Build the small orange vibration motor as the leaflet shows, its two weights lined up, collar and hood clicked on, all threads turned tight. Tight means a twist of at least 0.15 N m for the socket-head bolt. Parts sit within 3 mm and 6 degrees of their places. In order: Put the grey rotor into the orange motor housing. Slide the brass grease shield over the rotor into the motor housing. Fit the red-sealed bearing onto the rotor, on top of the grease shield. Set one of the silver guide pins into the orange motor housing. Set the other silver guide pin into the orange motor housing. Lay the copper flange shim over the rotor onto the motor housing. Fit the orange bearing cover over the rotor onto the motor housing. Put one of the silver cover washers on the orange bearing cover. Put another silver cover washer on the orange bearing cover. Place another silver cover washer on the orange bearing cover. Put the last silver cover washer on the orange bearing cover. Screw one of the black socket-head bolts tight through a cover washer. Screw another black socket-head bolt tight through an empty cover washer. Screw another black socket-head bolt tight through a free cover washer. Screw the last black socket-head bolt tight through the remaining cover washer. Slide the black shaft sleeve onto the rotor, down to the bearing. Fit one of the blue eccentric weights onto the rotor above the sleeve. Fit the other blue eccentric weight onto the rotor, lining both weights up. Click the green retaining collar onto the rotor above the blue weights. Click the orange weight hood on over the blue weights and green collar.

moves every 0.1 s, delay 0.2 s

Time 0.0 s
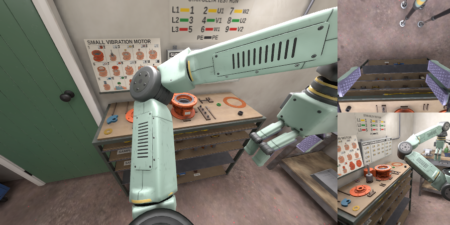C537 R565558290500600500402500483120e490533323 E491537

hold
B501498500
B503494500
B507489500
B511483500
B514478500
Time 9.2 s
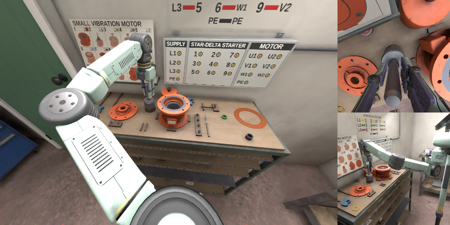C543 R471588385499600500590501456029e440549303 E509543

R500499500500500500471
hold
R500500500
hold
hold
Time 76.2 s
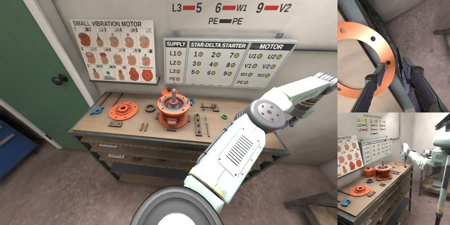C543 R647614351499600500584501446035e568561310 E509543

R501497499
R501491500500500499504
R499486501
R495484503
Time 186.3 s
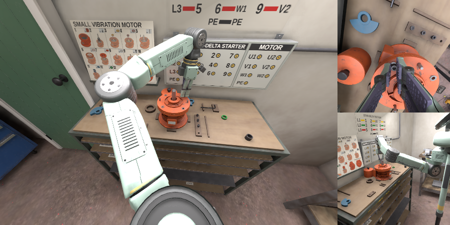C543 R520582378492599494508494400010e463546321 E509543

R501500500495554497500e501500501
R501500500495553496500e500497499
R501500500495554496500
R501500500495553497500e501501501
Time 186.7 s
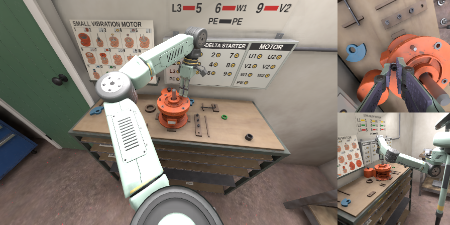C543 R520582378492599493434489426010e464545321 E509543

R501500499495552497500e500497499
R500500499495553496500
R500500499495553496500
R500500499496550497500
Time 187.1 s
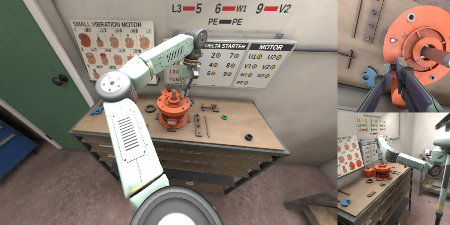C543 R520583378491599493400491496010e464546321 E509543

R500500500497532498500
hold
hold
R501500500500500500500
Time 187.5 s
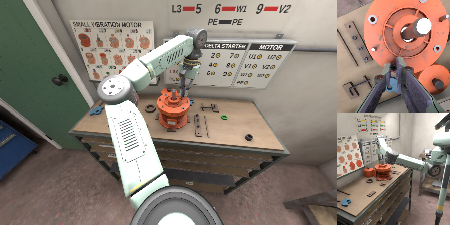C543 R520582378492599493414496552010e464549322 E509543

R500500500500496500506
R501500500502476502500
R500500500504455503500
R500500500505445504500
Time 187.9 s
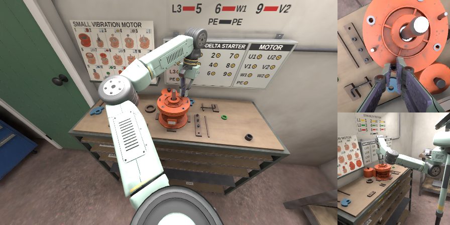C543 R520582378492599493411496546013e464548322 E509543

R499500500505443504500e501485494
R500500501505443505500
R500500501505442505500
R500500501505442504500
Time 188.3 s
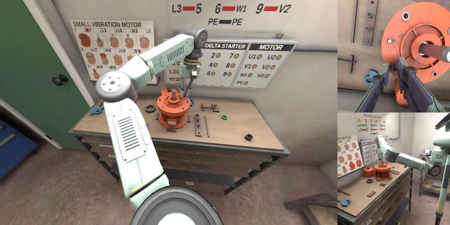C543 R520582378491599493406489467016e464543320 E509543

R499500500505443504500
R499500500506442505500
R499500500506442505500
R500500500506442505500e502495498
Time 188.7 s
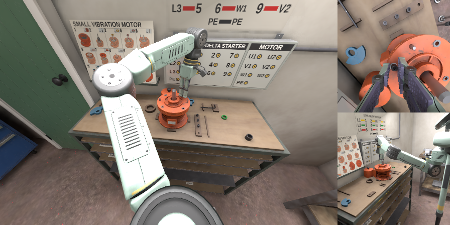C543 R520582378491599492465489407016e466537318 E509543

R499500500505442505500
R500500500506443505500e500501501
R500499500506443505500
R499500500506442505500e499503501
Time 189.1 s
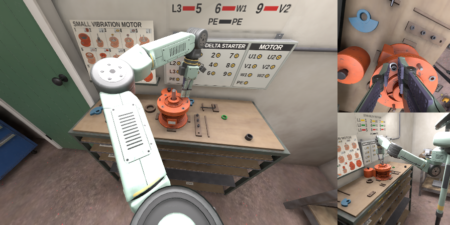C543 R520582378490599491549497413016e467535317 E509543

R499500500506442505500
R500501499506442506500e500502501
R500499499506443506500e501500500
R500500499506444505500e501499500
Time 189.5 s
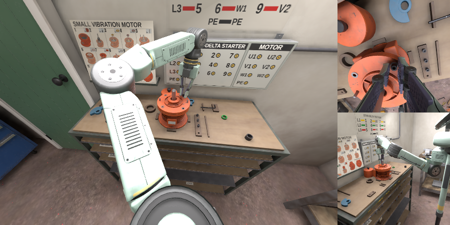C543 R520583378489599491598509481016e467535317 E509543

R500500500507443506500e501499500
R500500500506443506500e501501501
R501501500506442506500e501501501
R501501500507444506500e502497499
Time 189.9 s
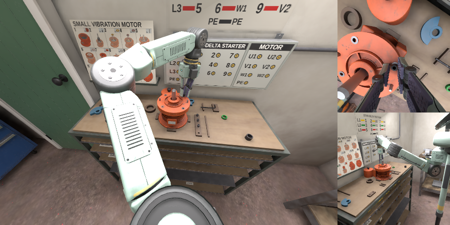C543 R520582378488599491577515562016e467535317 E509543

R501500499507443506500e501500500
R501499499507442506500
R501500500506447505500
R500500500504467503500
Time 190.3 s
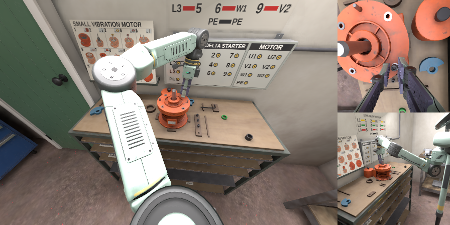C543 R520582377488599490502510599016e468534317 E509543

hold
hold
hold
R500500500497522498492
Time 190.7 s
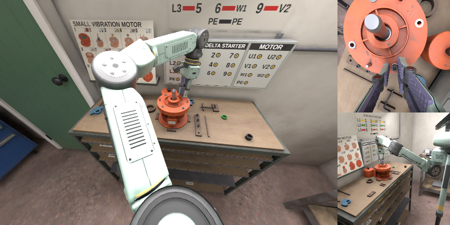C543 R520582378488599490463505593016e469532316 E509543

R500500500494544496500
R500500500493552495500
R500500499493552495500e495516507
R500500499493553494500
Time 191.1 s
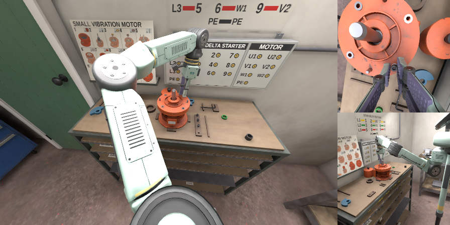C543 R520582378488599490504511599012e468535318 E509543

R500500500493553495496
R500500500493553495500
R500500500493553495500
R500500500493552495500
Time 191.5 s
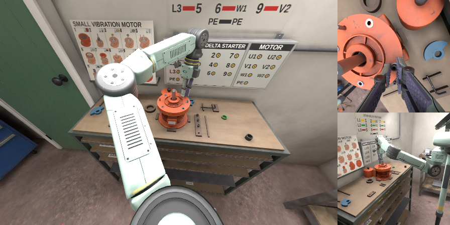C543 R520583378487599490574516565011e466541320 E509543

R500500500493552495500
R500500500492553495500e501501501
R500500500492552495500
R500500500493553494500e500502501
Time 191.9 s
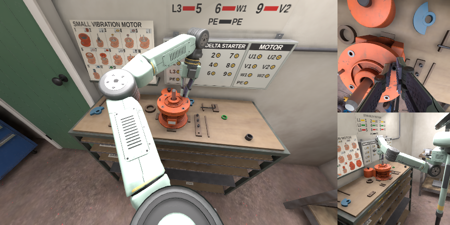C543 R520583378488599490599512493010e466545322 E509543

R500501500493553494500e500498499
R500501500493554495500
R500501500493552495500e501503502
R501501500493553495500e500498499
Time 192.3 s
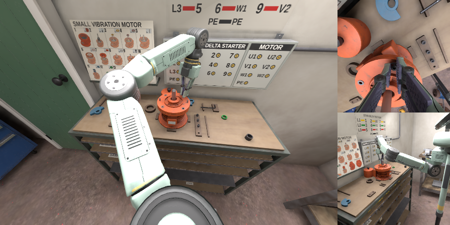C543 R520582378488599490564500423010e466545322 E509543

R501501500493553495500
R500501500493553494500e499503501
R500501500492552494500e500498499
R500501500493552495500
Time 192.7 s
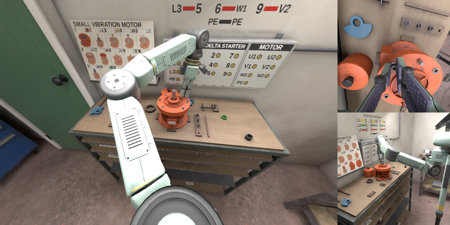C543 R520583378487599491490489401010e466545322 E509543

R500501500493553495500e501503502
R500500499493552495500e501497499
R500500499493552495500
R501500499493552496500e501499500
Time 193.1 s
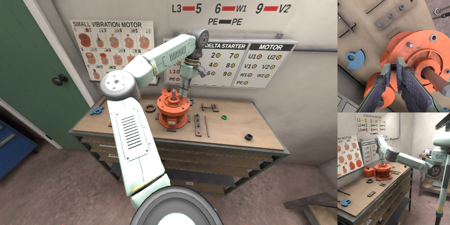C543 R520582378488599490422485439010e466544322 E509543

R500500500492553495500e502496500
R500500499493552495500
R500500500494548495500
R500500500496531497500
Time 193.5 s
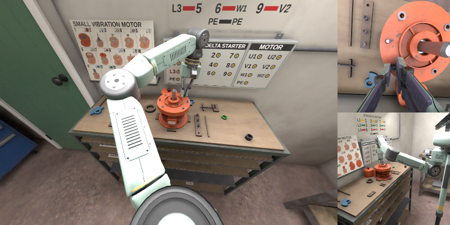C543 R521583378488599490401490513010e466545322 E509543

hold
R500500500500502500500
hold
hold
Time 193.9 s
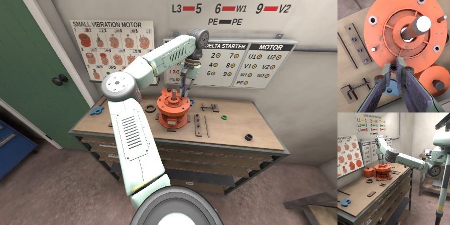C543 R520583378488599490413494549010e466547323 E509543

R500500500503476502506
R501500500506452505500
R500500501507443506500
R500500501507444506500
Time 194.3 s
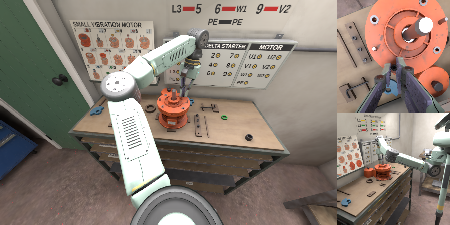C543 R521583378488599490404491526012e466545322 E509543

R499500501507444506500e502485494
R500500500507443506500
R500500500508443506500
R500500501508444506500
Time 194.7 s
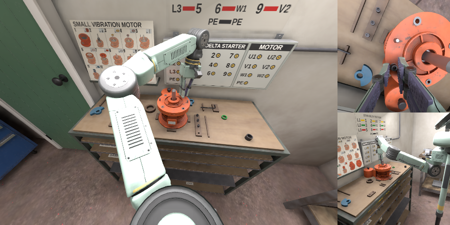C543 R520583378487599489419483444016e468539320 E509543

R499500500508444505500
R499500500507444505500e500497498
R499499500507443506500
R500500500507444506500e500502501
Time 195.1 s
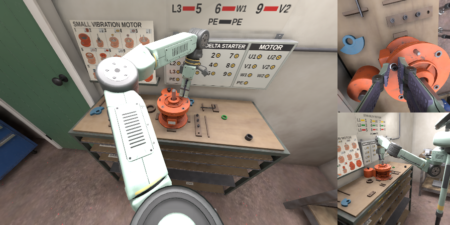C543 R520583378487599490490489401016e468535318 E509543

R500500500508444506500
R499500500508443506500e498503501
R499499499508443506500
R500501499507443506500e499502501
